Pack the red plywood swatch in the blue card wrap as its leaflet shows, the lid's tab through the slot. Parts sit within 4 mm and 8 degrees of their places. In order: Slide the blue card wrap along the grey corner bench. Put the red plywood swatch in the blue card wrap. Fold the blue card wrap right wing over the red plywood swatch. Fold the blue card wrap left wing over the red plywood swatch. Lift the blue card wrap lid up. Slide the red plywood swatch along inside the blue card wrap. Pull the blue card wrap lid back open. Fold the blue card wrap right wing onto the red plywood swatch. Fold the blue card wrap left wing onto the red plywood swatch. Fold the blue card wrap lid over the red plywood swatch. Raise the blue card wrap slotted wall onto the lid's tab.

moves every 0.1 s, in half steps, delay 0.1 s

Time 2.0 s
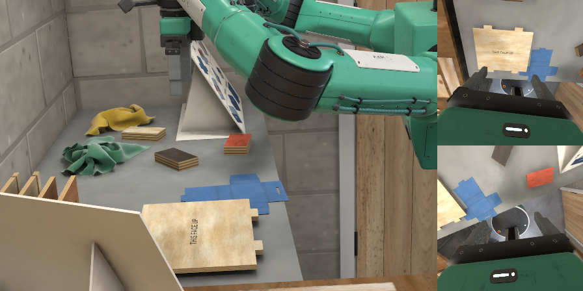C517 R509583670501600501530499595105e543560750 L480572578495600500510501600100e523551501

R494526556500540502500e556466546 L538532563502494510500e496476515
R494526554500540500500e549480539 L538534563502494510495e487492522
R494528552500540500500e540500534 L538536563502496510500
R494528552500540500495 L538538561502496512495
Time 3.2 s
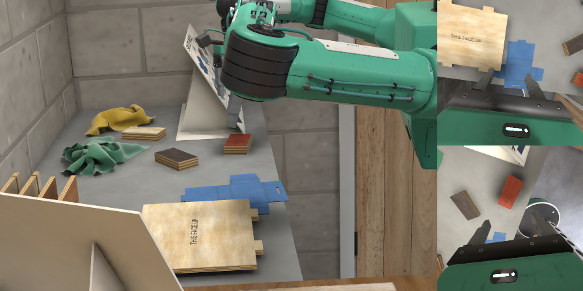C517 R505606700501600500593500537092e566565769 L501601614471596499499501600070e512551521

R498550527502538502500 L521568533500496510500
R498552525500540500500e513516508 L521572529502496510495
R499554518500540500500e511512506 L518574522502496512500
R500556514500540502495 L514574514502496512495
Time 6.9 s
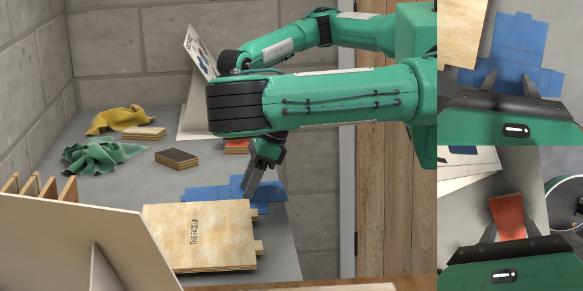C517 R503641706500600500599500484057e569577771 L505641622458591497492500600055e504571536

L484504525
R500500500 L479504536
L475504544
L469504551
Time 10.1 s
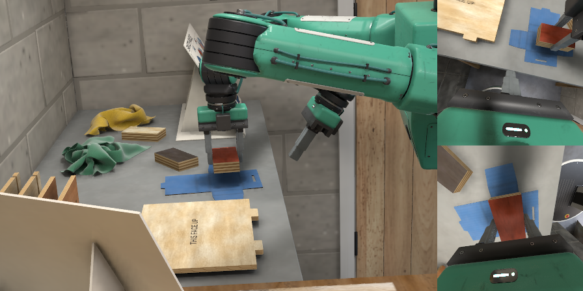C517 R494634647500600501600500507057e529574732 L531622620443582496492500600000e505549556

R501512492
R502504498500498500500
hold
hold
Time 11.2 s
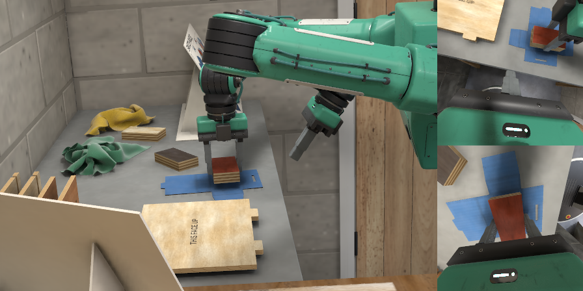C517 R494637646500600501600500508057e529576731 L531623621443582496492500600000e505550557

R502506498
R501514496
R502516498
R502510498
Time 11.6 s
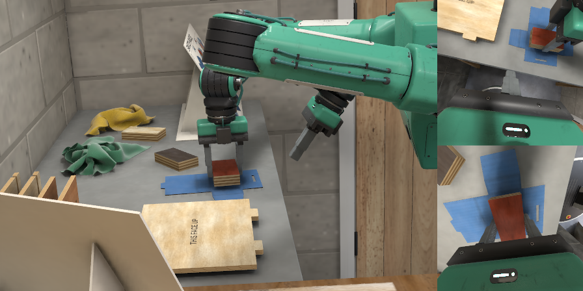C517 R494640645500600501600500508057e528577731 L531623621443582496492500600000e505550557

R502506498 L502498500
R502504498500500500519
hold
hold
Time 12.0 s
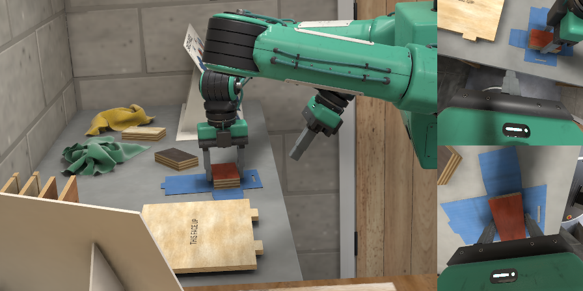C517 R494641645500600501600500508076e528578731 L531622621443582496492500600000e505550557

hold
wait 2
R502482500497486496500
R500466500496470490500
R499456504496464488500
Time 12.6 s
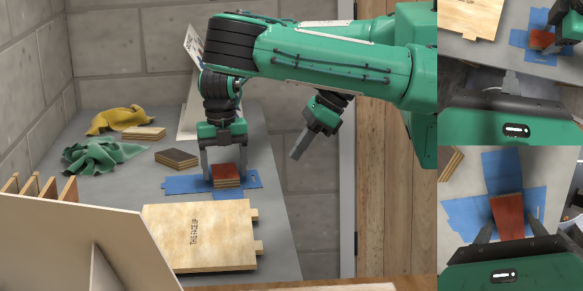C517 R494638645503600499598497518076e528577731 L531622621443582496492500600000e505550557

R501458508496462488500
R499466520496462488500
R497478535496462488487
R495490543496464486500
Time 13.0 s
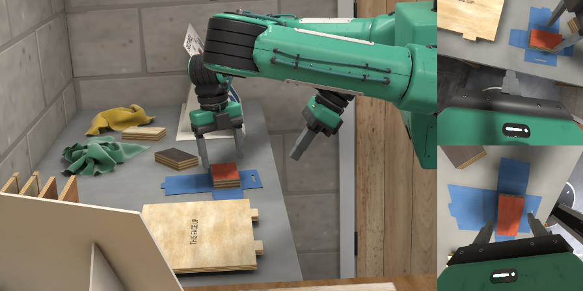C517 R493631649512599499589490545075e529575733 L531622621443582496492500600000e505550557

R495496545496464486476 L500498500
R495498545496464488500 L490500504
R495498545496464488487 L477502510
R495498545496464488500 L462502516
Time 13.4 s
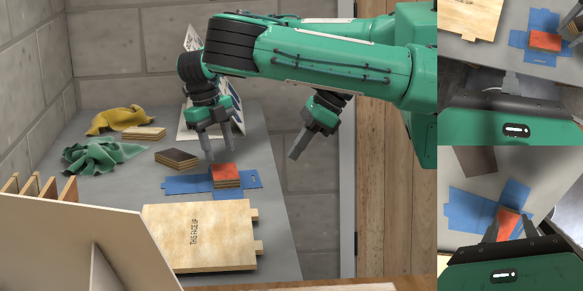C517 R492630659522598500573484567038e532576737 L529623622443582496492500600000e505550556

R495500545496462488487 L450504520
R495500545496462488500 L435506526e501502482
R495500545498462486488 L424506532
R495498545498464486500 L418506533
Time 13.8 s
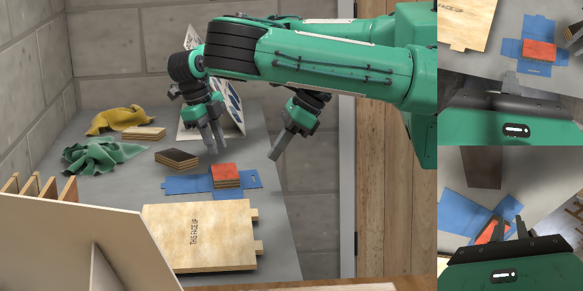C517 R490631669530595504550481584013e533577739 L516624627443582495492500600000e505550552

R497500543496464488487e500486502 L418510533
R496508541496462488500e500478502 L424520530500500502500
R498516537496462488500e495480493 L435528526
R499528522496462488500e490496485 L456532519
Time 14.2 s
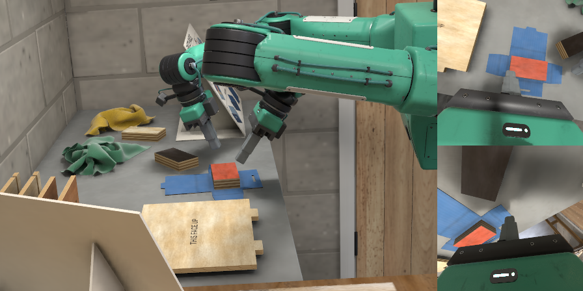C517 R489633678537593510524480595000e533573739 L499628634443582495492500600000e504554553

R500538510496464488500e485510480 L475532510
R500534502496462488500e482508474 L490528504
R502524500496466488500e484494472 L498522500
R502516498499478494500e486490478 L502514500
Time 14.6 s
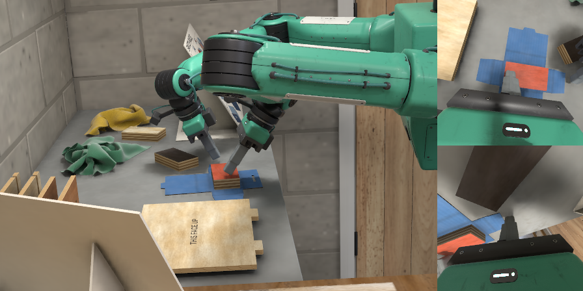C517 R489640679541590517497483598000e531573735 L496634636443582495492500600000e503558554

R502512500 L502510500
hold
hold
R500502490500500500500 L502510500
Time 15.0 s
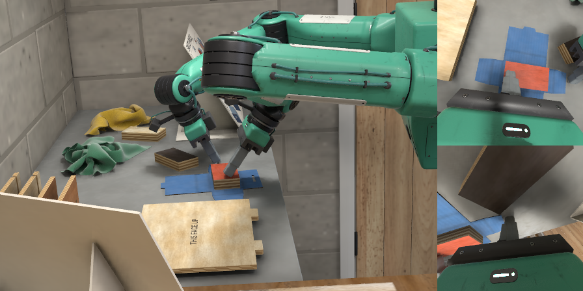C517 R489641679541589519493482598000e530573734 L496635636442581495492500600000e503558554

R500502484 L502512500
R501502482
R502502488 L502512500500502498500
R503496491498500500500
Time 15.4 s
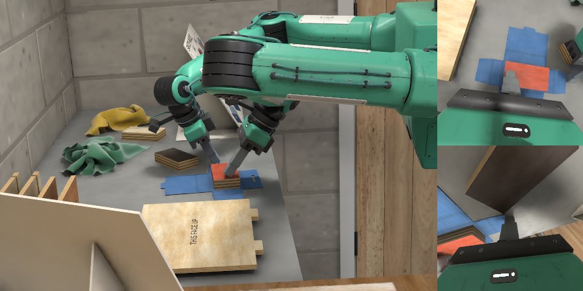C517 R489641677541589520493482598000e529573732 L496635636442581495492500600000e503559554

R502490490
R502482490
R502478488
R501478484
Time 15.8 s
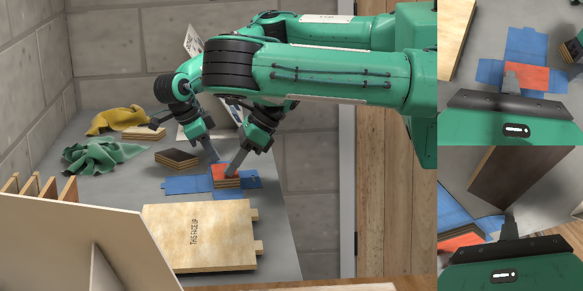C517 R489638677541589520493482598000e529572732 L496635636442581495492501600000e503558554

R503478481
R503480479e494486489
R503482479e494478487
R503486479e494476485
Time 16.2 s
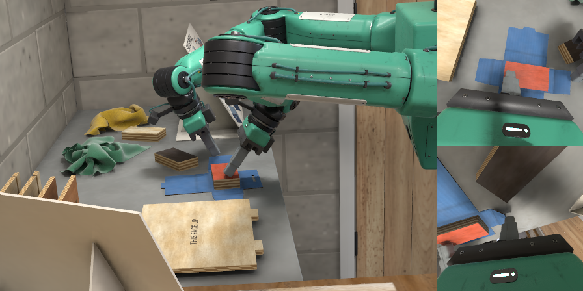C517 R489634674541589519493482598000e528568731 L496635636442581495492500600000e503559554

R501488482e494484487
R501492496e497492494
R500496512e503496506
R499496531
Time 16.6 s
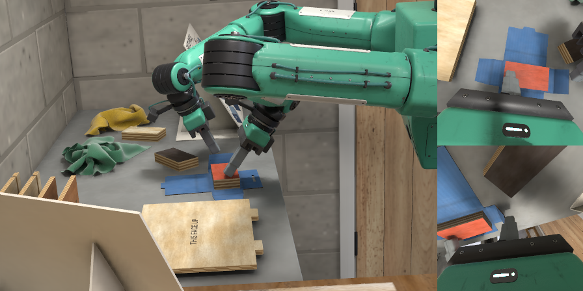C517 R489633673541589519493482598000e528565730 L496635636442581495492500600000e503558554

R498500537
R498518529
R500536516
R501540506
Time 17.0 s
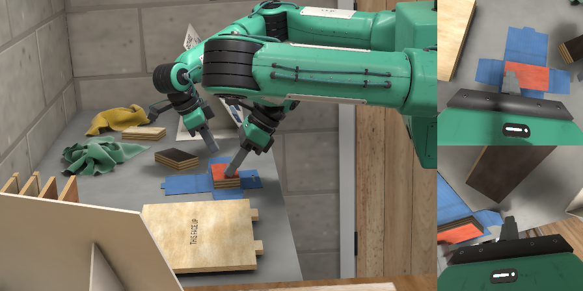C517 R489636679541589519493483598000e530567733 L496635636442581495492500600000e503558554

R502532500
R501520496
R501514496
R502508498
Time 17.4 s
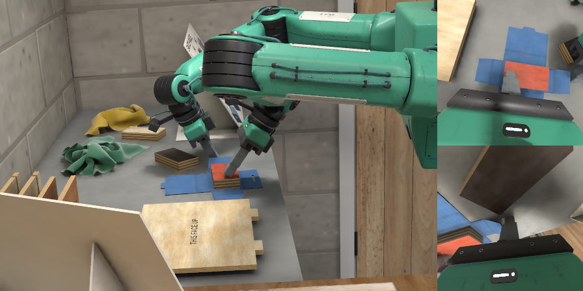C517 R489641679541589519493483598000e530570733 L496635636442581495492500600000e503558554

hold
hold
R503502491
R504494485
R503490481
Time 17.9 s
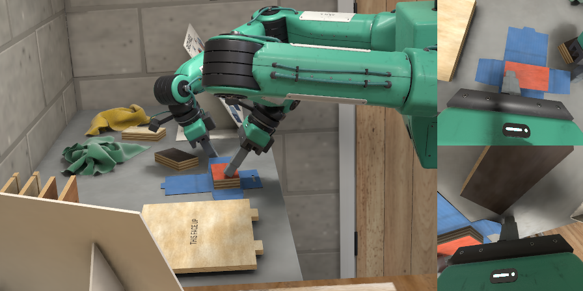C517 R489641678541589519493483598000e529570732 L496635636442581495492500600000e503558554

R502484486
R502484486
R502486484
R501490482498500500500
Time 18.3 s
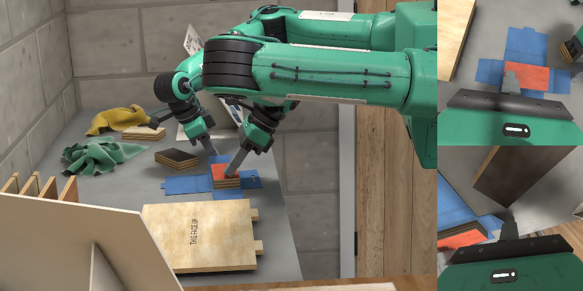C517 R489638675541589519493483598000e528569731 L496635636442581495492500600000e503558554

R503490481494500499500
R503488477492500499500
R502484475492500499500
R502482471494500499500
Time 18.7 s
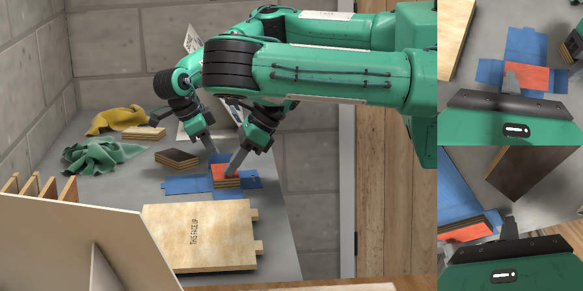C517 R489635670541590514493487599000e528568730 L496635636442581495492500600000e503558554

R502482471494500499500
R502484471492500499500e494496489
R504488471492500501500e494494489
R502494471492500501500
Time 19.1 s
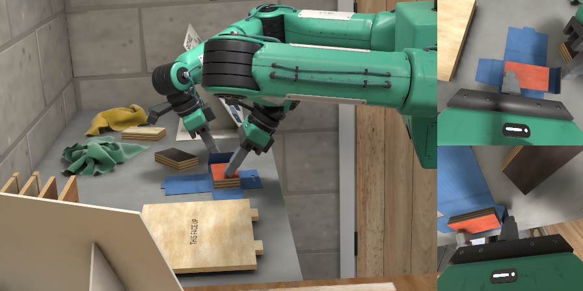C517 R490632665542590510493492599000e527567728 L496635636442581495492500600000e503558554

R502498473490500500514
R502504484484502498500
R503508491477502497528
R503510491471500498500
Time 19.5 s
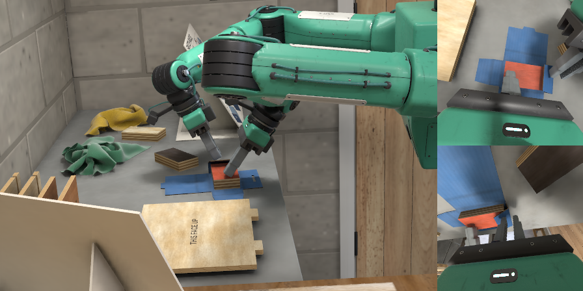C517 R490633661542591500493503600028e528570730 L496635636442581496492500600000e503558554

R502508486465500499500
R503506479469500499500
R503504479477500497500
R500504490
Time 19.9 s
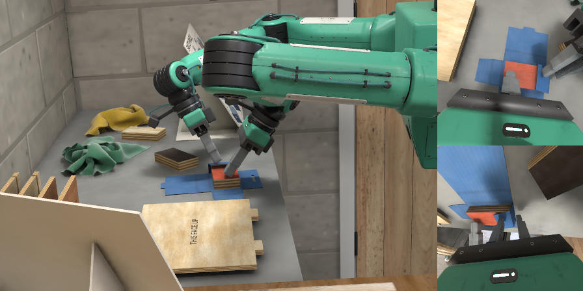C517 R490634657544588481493524597028e530576734 L496635636442581495492500600000e503558554

R501502504496500501500 L502510498
R501508508 L502502498
R501514506 L503492495
L505482483496500499500
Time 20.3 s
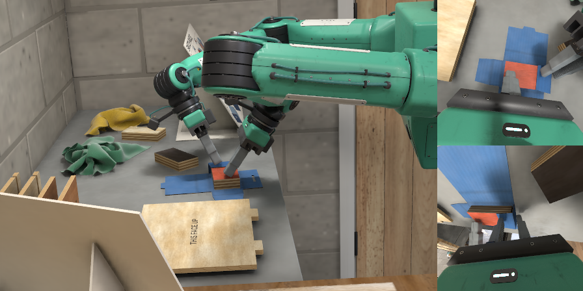C517 R490635658544587479493526596029e531577735 L496634635442582495493500600000e503558554

R502510502 L507476467494500499500e505478477
L511484440492500499500e508476458
L516494419490500500500e509482440
L518504406490498498500e512492433
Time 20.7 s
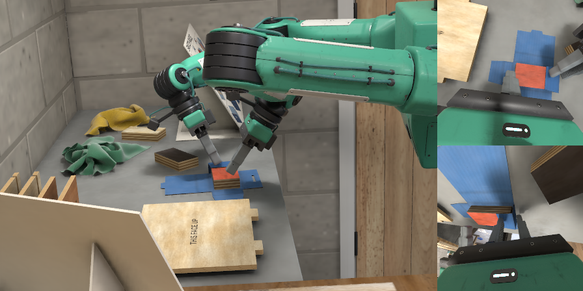C517 R490635658544587479493527596029e531577735 L498631624443581491493506600000e505554546

L517512414490498498500e511496438
L511528444490500500500
L505538477490500500500
L501536496490500500500
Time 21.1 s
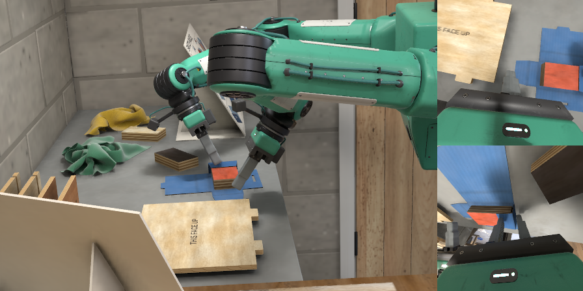C517 R490635658544587479493527596029e531578736 L500637612443581485493513599000e505555539

L502528500490500500500
L502518500
L500512500
L500506500
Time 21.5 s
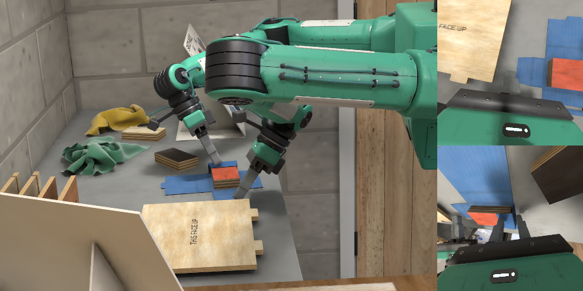C517 R490635658544587479493527596029e531578736 L500641612444580481493517598000e504558542

hold
hold
L499504508
L498504516500498498500
L497504519
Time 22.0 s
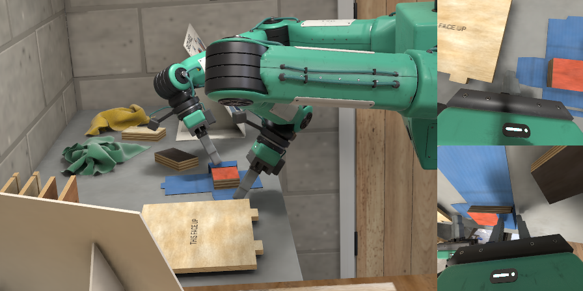C517 R490635658544587479493527596028e531578735 L500641612444580480492518598000e504558543

L496502515
L498498510
L498490510
L498482510
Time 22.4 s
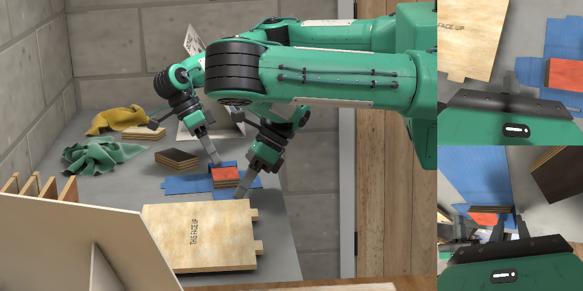C517 R490635658544587479493527596028e531577735 L500641614445581480492519598000e504558544

L498478512e503484506
L500480512
L498480514
L499480516
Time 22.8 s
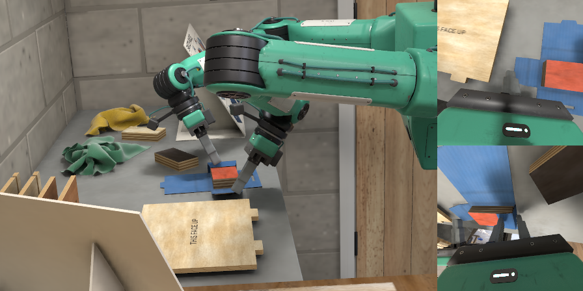C517 R490635658543588479493527596028e531577736 L500637615445581480492519598000e504555545

L499480520
L499484520
L499488516
L500490502
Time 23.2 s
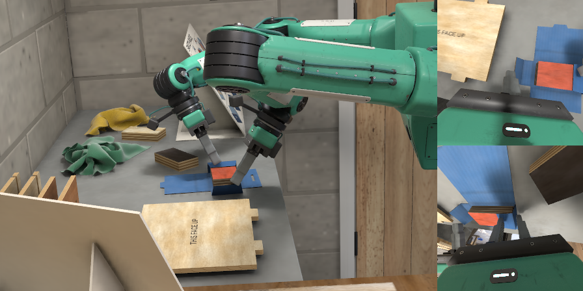C517 R490635658543588479493527596028e531577736 L499633619444581480492518598000e504554547

L502494486
L503496469
L504502463
L503518469e503508477
